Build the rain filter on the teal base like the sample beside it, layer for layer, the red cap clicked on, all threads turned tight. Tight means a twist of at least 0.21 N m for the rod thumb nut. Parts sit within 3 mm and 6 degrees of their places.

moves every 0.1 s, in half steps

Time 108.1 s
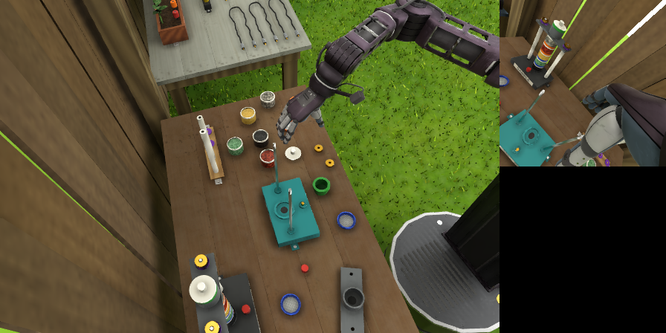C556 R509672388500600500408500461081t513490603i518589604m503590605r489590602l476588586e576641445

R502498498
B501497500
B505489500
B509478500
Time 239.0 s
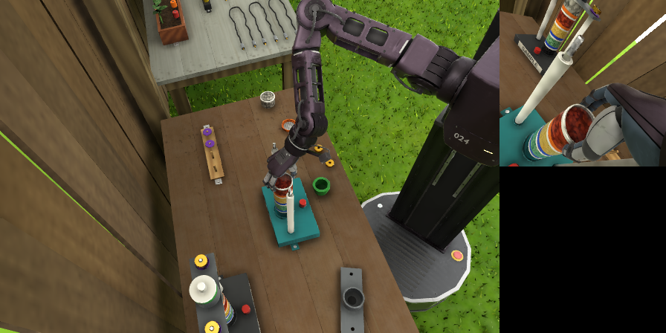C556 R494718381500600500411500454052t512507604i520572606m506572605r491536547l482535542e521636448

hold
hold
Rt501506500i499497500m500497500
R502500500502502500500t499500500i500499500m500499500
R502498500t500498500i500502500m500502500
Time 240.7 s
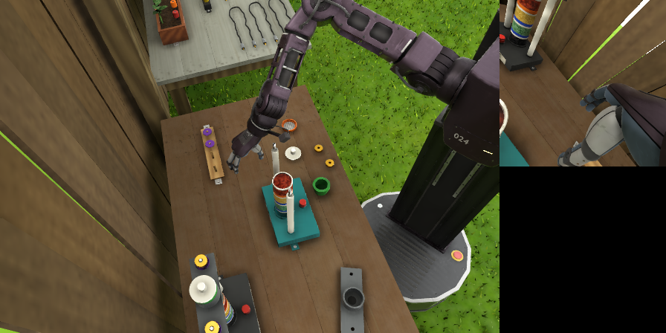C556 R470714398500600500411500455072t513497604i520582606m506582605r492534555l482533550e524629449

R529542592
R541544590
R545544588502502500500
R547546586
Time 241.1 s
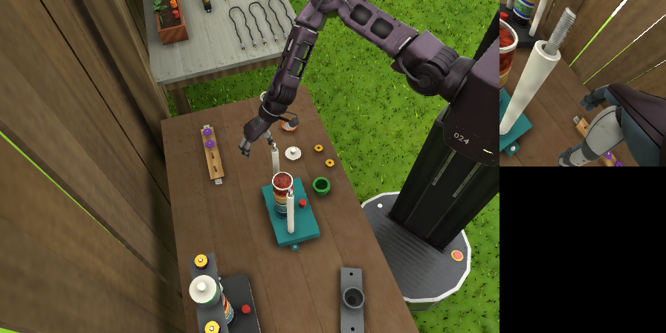C556 R478724418499600500410499456072t513497604i520582606m506582605r492534555l482533550e531633462

R547550586
R545554588
R541556586502502500500
R541556586502504500500
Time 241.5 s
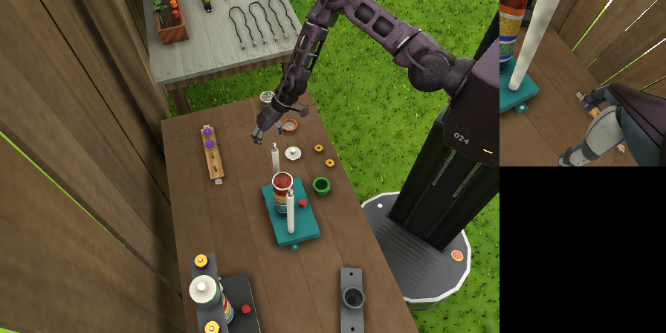C556 R487735436499600500410499456072t513497604i520582606m506582605r492534555l482533550e540639472

R539558588
R539556588
R539554586502502498500
R541554586
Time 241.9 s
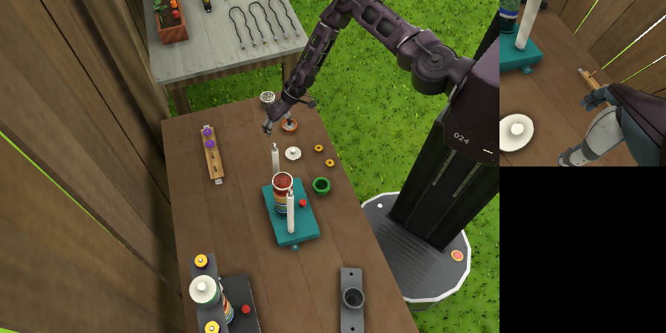C556 R495747454500600500409500458072t513497604i520582606m506582605r492534555l482533550e550648482

R541552584
R539554582500502500500
R535552574
R526544550
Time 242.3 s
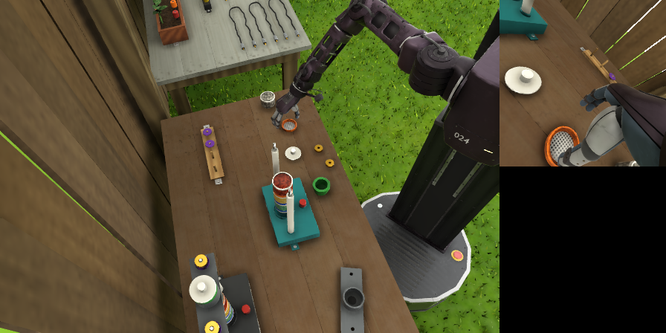C556 R502757470500600500409499459072t513497604i520582606m506582605r492534555l482533550e563661487

R514532526e530544504
R506518512e524534502
R502506504
hold
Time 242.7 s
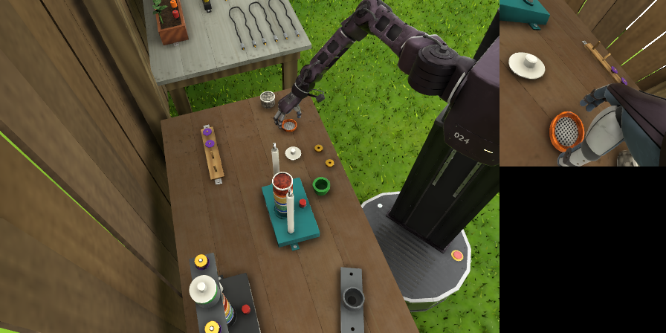C556 R504762474500600500409500459072t513497604i520582606m506582605r492534555l482533550e568668488

hold
hold
hold
R500498496
R498498496
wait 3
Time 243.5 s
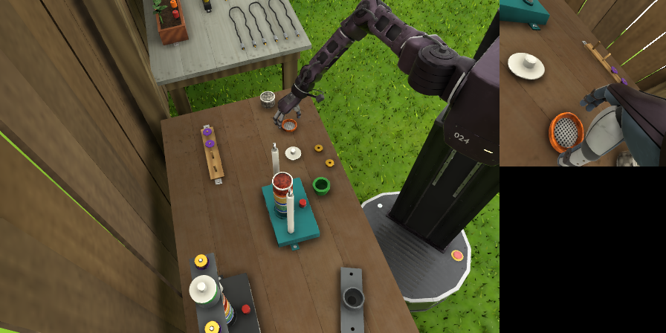C556 R504762474500600500409500459072t513497604i520582606m506582605r492534555l482533550e568668488

R500508496e520528500
R502518496e530548498
R502524500e528550494
R502522500e520542492
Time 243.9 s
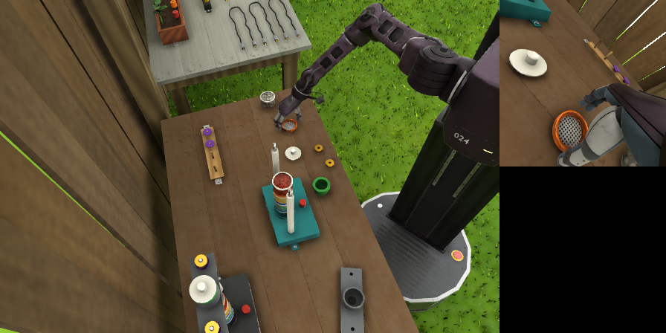C556 R504765473500600500409500459072t513497604i520582606m506582605r492534555l482533550e572675487

R500516498e514536492
R500510498e510524494
Re506516496
hold
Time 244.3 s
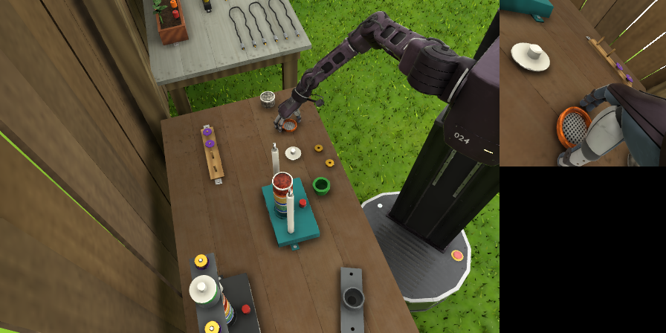C556 R504768473500600500409500459072t513497604i520582606m506582605r492534555l482533550e575680486

hold
R500500496t500504500i500497500m500497500
Rt500506500i500496500m500495500
Ri500496500
Rt500505500i500496500m500495500
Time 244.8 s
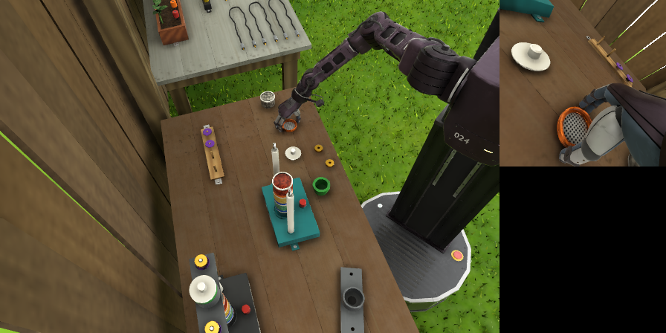C556 R504768473500600500409500459063t513502604i520578606m506577605r492534555l482533550e575680486

Rt500505500i500496500m500495500
Rt500505500i500496500m500495500
Rt500505500i500496500m500495500
Rt499500500i500496500m499500500
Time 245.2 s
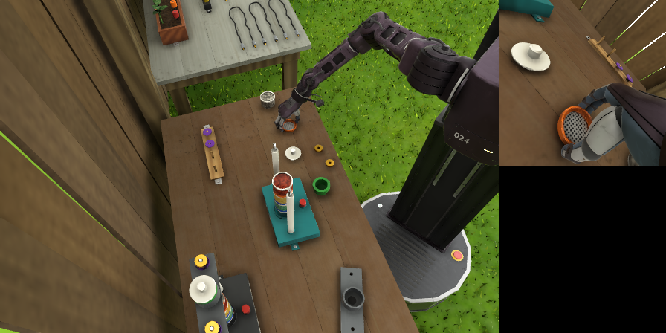C556 R504768473500600500409500459054t513506604i520573606m506573606r492534555l482533550e575680486

Ri500496500m500501500
Rt500505500i499500500m500498500
Rt501511500i499498500m500495499r500500498l500500498
Rt502515499i499496500m500493499l501500498
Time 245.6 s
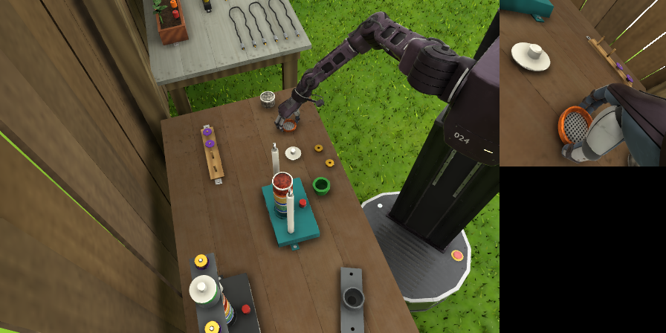C556 R504768473500600500409500459053t512507604i520573605m505573605r492534555l482533550e574680486

R500498498t501513499i500495500r500500497
R500484496i500494500m500493499l501501498
R498466492502502500500i500493500r500500498e492462510
R490456478502504500500r500500498l500500498
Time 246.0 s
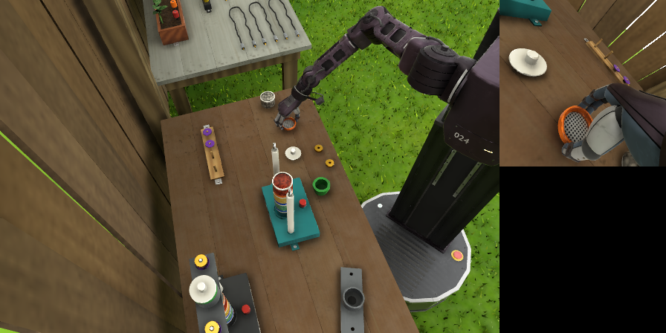C556 R503763473500600501408500460052t513508604i520572606m505573605r492534552l483533547e574676487

R482450460500506500500
R478450448500508500500i499494500r500500498l500500498
R477454440500508500500
R479464436498508498500r500500498l500501498e418432459
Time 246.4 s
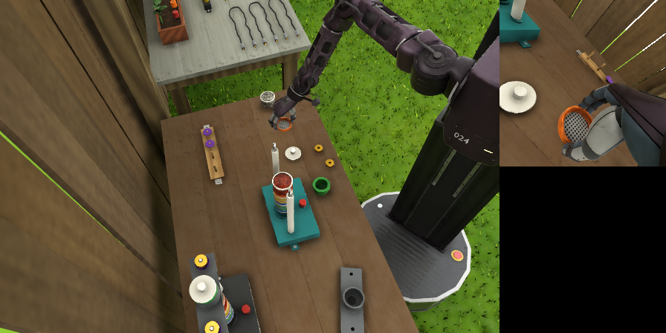C556 R498753462500600500406500465052t513508604i520572606m505572605r492534550l482533545e552653483

R479462436500510498500e448456466
R471452430500512500500e456456466
R467446418500512500500r500501499l500501499e454454460
R463442410500512500500e458458458
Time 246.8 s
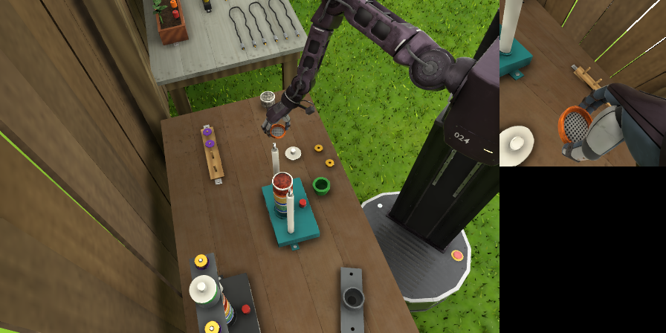C556 R492743447500600500404500472052t513508604i520572606m505572605r492534548l482534543e542643475

R461436408500512500500
R461434410500510500500
R461432412500508500500t500512499r500501499
R461434412
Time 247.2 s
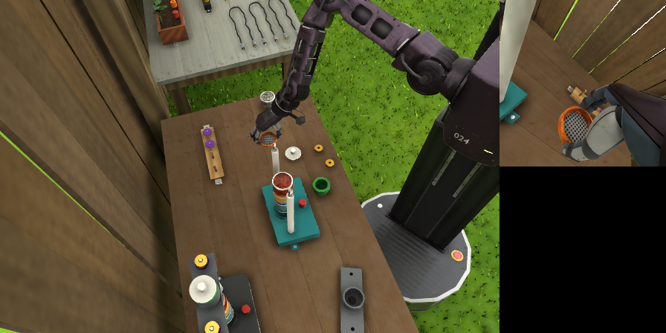C556 R484730429501600501402501479052t513508604i520572606m505572605r492535548l482535543e535634467

R459434412498500502500
R457440408498496502500
R455446406498492500500
R459452402498488500500
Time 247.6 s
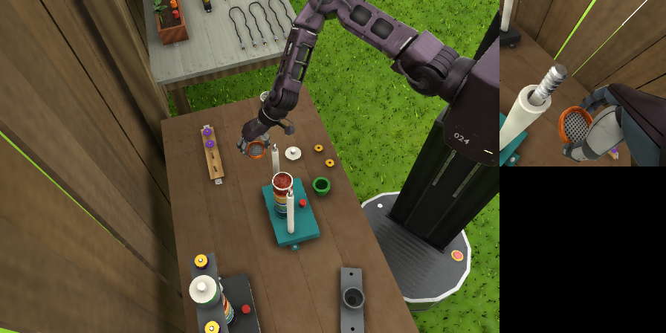C556 R475718410501600501403501475052t513508604i520572606m505572605r492536547l482535543e529632459

R463454400498484502500e468506458
R481458404498482502500
R503460410498482502500
R537464422498484500500
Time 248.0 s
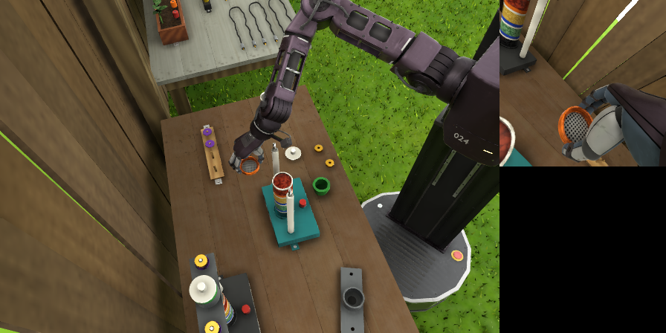C556 R472711393500600501406500465052t513508604i520572606m505572605r492536547l482535543e523631450

R567470437498486500500
R590480453498486502500
R594490467500488502500
R572504481500494500500
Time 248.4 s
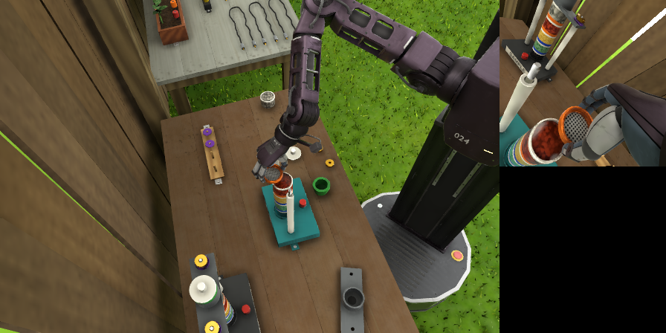C556 R490706382499600501410499455052t513508604i520572606m505572605r492536547l482535543e524629450

R546516490500496498500e496512500
R522514494e496508498
R508506496e498502498
Re500500502
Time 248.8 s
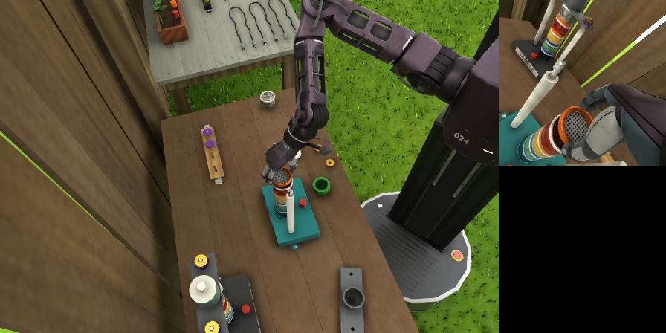C556 R494709381500600501411500454052t513508604i520572606m505572605r492536547l482535543e523631450

hold
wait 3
R504500500
hold
hold
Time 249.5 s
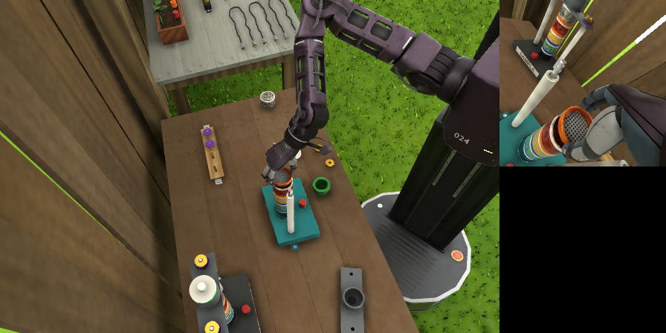C556 R494709381500600501411500454052t513508604i520572606m505572605r492536547l482535543e523631450

hold
R502508500496500500500
R504518500492500500500
R504520500
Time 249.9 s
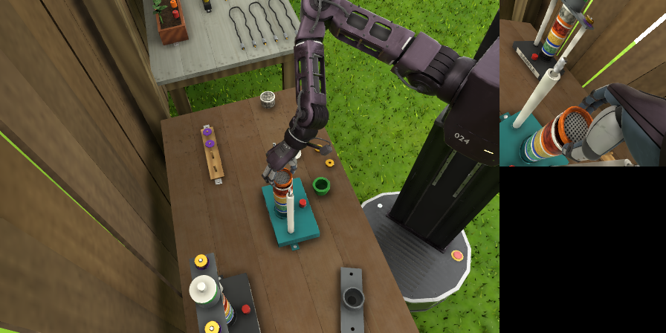C556 R494711381500600498411499454052t513508604i520572606m505572605r492536547l482535543e523634452

R504518500
R502512498
hold
R502502498
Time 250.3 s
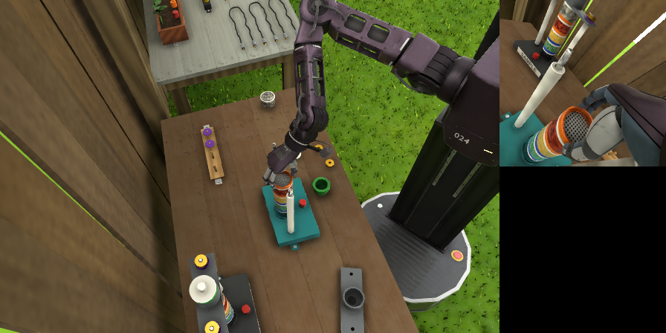C556 R495713381500600497411499454052t513508604i520572606m505572605r492536547l482535543e523637452

hold
hold
hold
Re502526514
Re504554526
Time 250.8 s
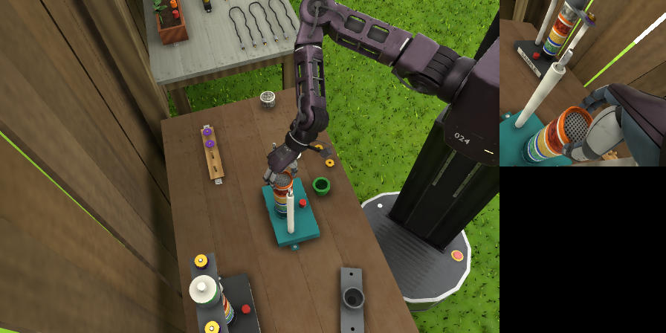C556 R495714381500600497411499454052t513508604i520572606m505572605r492536547l482535543e523639453

Re506568528
Re506560522
Re506548518
Re504536514
